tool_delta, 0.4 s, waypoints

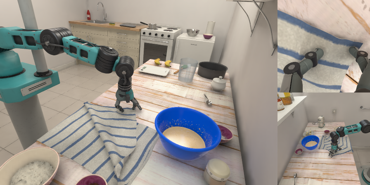R -48 446 631, -3 99 12, 93 -2 37, 40, tips 0 -8 121, 19 77 115, 0 47 124, -19 78 115. Camera 461, 2 48 87, 100 -5 0

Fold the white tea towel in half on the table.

R501492504503502500506t500493503m500500500r500500500
